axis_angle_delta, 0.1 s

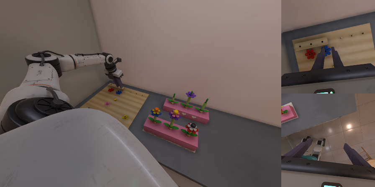R 365 -246 339, 0 0 -100, 0 -100 0, 128. L 404 687 83, 25 10 -96, 38 -92 0, 26. Base. Head 51 40. Camera 123 66 551, 48 60 -64, 78 -63 0

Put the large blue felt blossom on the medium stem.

right position: 0.0 0.0 0.0
left position: -0.6 1.2 -1.4; rotation: 0.64 -0.42 0.64 0.7
base: 0.0 0.0 0.0
